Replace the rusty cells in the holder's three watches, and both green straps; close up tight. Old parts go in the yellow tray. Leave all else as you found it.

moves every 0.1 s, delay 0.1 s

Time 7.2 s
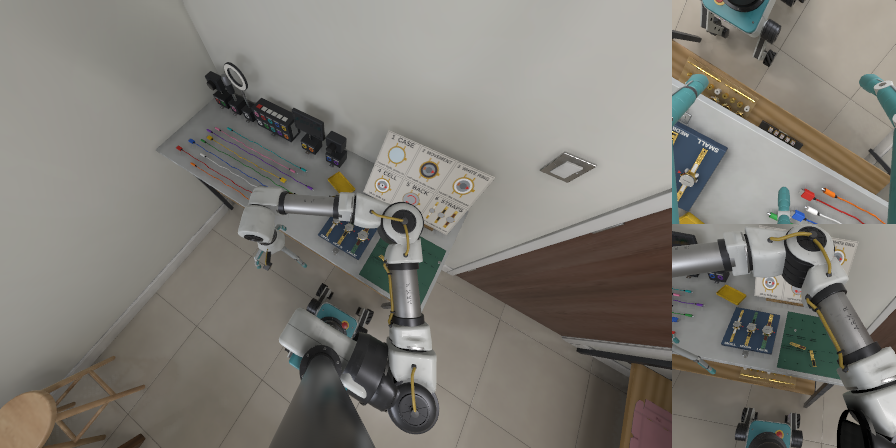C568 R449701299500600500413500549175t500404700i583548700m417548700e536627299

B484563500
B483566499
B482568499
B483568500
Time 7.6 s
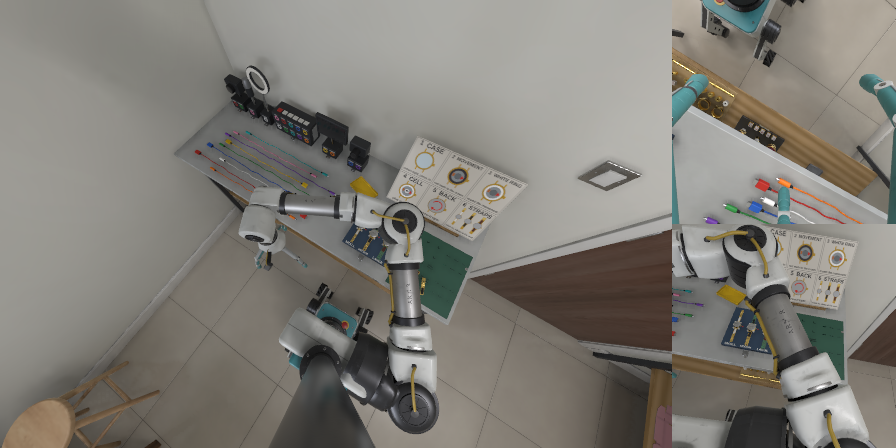C568 R450701299500600500413500549175t500404700i583548700m417548700e538627299

B483566500
B484563500
B485558500
B486552500
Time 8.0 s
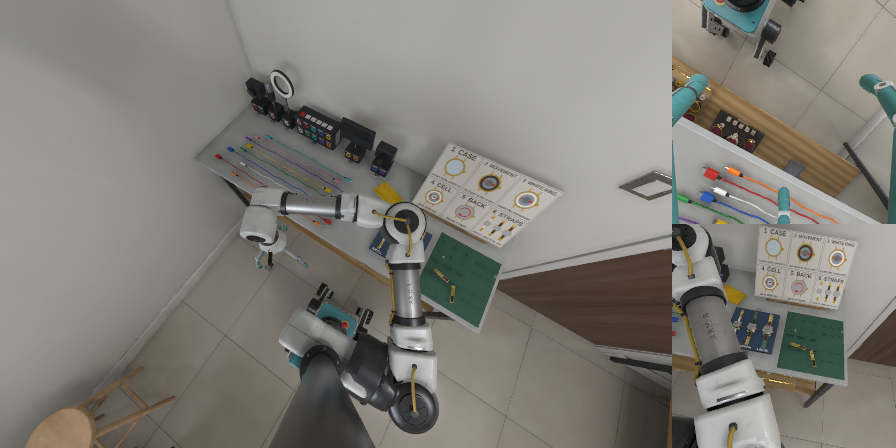C569 R452701298500600500413500549175t500404700i583548700m417548700e541627298

B488545500
B490538500
B493529500
B495519500
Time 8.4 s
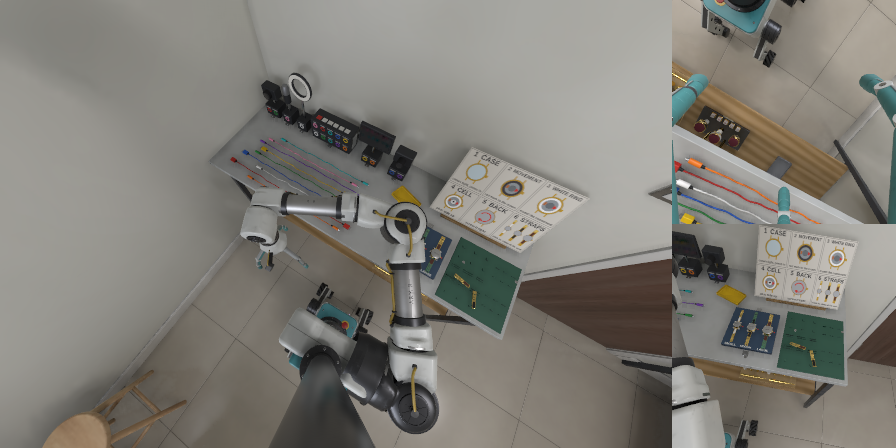C569 R453701297500600499413500549175t500404700i583548700m417548700e544627297

hold
hold
hold
hold
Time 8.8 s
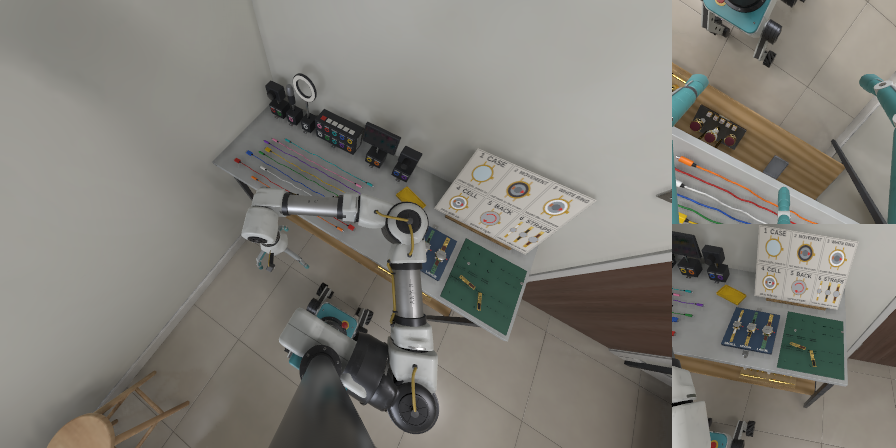C569 R452701298500600500413500549175t500404700i583548700m417548700e542627298

hold
hold
R498500500 B500500500
hold
